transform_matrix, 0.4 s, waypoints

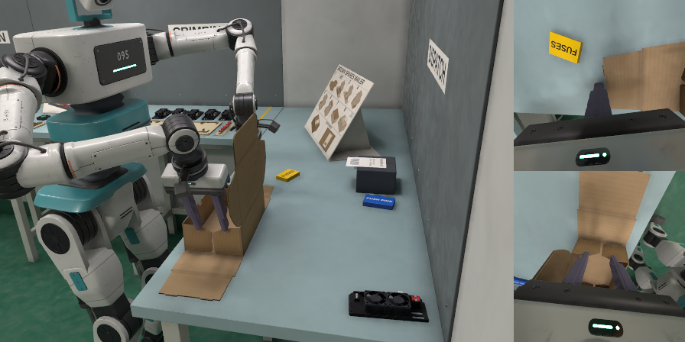R 466 -202 82, -2 35 -94, -99 -12 -3, 52. L 416 199 18, -2 21 -98, 12 -97 -21, 0. Base. Camera 883 -972 564, -34 86 -38, 94 34 -5
right matrix: 0.118 -0.993 -0.016 0.466 -0.928 -0.116 0.353 -0.202 -0.352 -0.027 -0.935 0.082; gripper: 0.052
left matrix: 0.993 0.116 -0.024 0.416 0.118 -0.971 0.207 0.199 0.000 -0.208 -0.978 0.018; gripper: 0.000
base: 0.000 0.000 0.000

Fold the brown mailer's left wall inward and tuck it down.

right matrix: 0.113 -0.993 -0.041 0.461 -0.934 -0.121 0.337 -0.204 -0.339 0.000 -0.941 0.065
left matrix: 0.993 0.113 -0.033 0.418 0.118 -0.958 0.260 0.190 -0.003 -0.262 -0.965 0.018
